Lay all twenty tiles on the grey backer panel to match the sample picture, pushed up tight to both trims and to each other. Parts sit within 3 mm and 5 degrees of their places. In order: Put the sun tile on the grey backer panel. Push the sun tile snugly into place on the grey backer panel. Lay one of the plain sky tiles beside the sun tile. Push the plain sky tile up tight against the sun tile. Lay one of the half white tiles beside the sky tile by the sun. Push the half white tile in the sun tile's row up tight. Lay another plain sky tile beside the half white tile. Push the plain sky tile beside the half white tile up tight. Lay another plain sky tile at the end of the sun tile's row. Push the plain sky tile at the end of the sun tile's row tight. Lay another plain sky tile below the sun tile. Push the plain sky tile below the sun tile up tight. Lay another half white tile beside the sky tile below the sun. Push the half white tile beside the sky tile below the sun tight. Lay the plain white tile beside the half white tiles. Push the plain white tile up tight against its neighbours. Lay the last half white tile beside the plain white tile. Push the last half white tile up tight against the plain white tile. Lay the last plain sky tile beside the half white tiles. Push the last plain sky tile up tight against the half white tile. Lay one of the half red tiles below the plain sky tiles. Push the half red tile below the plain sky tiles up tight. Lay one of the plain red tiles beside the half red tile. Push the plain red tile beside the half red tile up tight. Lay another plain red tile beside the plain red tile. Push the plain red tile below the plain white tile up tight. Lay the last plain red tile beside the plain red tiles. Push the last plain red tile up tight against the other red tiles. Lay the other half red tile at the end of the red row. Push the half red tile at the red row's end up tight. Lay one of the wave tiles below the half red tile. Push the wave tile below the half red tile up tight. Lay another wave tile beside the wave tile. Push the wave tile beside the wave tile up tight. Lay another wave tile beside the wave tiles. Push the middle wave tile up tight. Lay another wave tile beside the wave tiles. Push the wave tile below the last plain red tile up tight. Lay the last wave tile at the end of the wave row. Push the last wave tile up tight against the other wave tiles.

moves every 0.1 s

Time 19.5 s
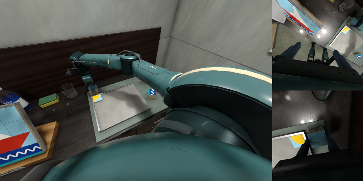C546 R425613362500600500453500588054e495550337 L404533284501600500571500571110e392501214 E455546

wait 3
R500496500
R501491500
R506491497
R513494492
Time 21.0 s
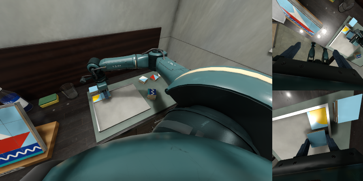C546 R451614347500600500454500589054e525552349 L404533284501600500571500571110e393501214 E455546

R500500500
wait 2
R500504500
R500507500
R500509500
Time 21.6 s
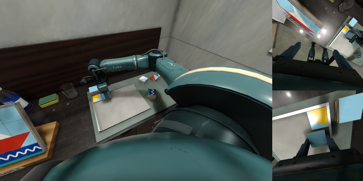C546 R451616347501600500454500589054e525553349 L404533284501600500571500571110e393500214 E455546

R499509500
R498508499
R497505499
R498503499
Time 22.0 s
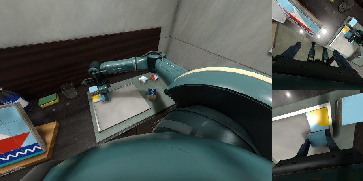C546 R451619347500600500454500589054e524554348 L404533284501600500571500571110e393500214 E455546

R498501499500501500510
R499501499500500501507
hold
R500500500500500500500
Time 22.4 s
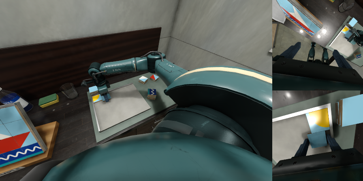C546 R450620347500600500454500589061e525555348 L404533284501600500571500571110e393500214 E455546

R500499500501500500500
R499497501506500503500
R499495501511500506500
R498495502512500506500
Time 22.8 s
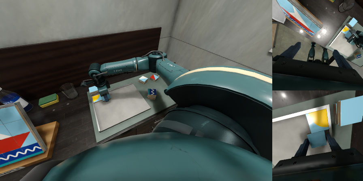C546 R450619347495600509454490588061e526554349 L404533284501600500571500571110e393500214 E455546

R497497504510500505500
R495499507
R495500509
R495500507500500500500
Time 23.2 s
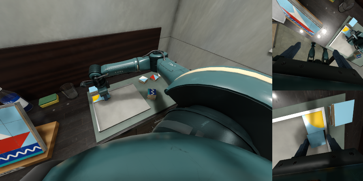C546 R448618350491598517455480587061e527554349 L404533284501600500571500571110e393501214 E455546

R496500504
hold
R499500502
hold
hold
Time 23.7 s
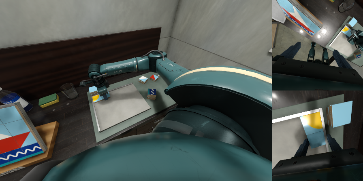C546 R447618350491598517455481587062e526554349 L404533284500600500571500571110e392501214 E455546

R500496499
R502491498500501500510
R507488502499503500500
R513488507498506500500
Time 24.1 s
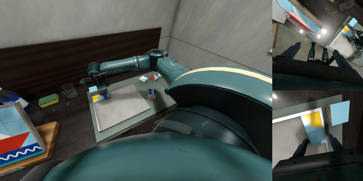C546 R448615350492598517456481588071e527552349 L404533284501600500571500571110e393500214 E455546

R524488514496511500500
R536490522494516500500
R545494528492521499500
R549499529491524498500e539494499
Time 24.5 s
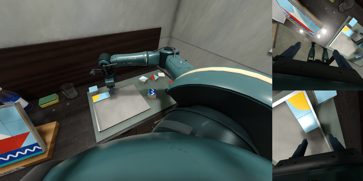C546 R460610358494599511474487596072e540550350 L404533284501600500571500571110e393501214 E455546

R551500531492525498500e538493497
R551500531493524498500e534494496
R551501532495524499500
R551500533498524499500
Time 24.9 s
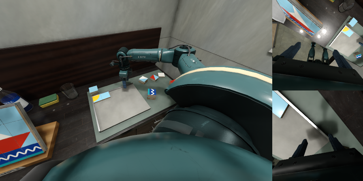C546 R485611374499600500516500599072e556548349 L404533284501600500571500571110e392501214 E455546

R550500533500524499500
R549500532500524500500
R545500529500522500500
R538500525500519500500
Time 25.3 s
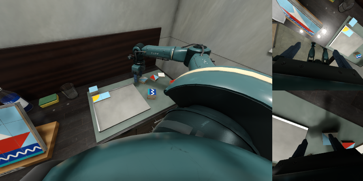C546 R507610388500600500550500587072e567546345 L404533284501600500571500571110e392501214 E455546

R528500519500514500500
R517500512501508499500
R507500505
R501500501500501500500
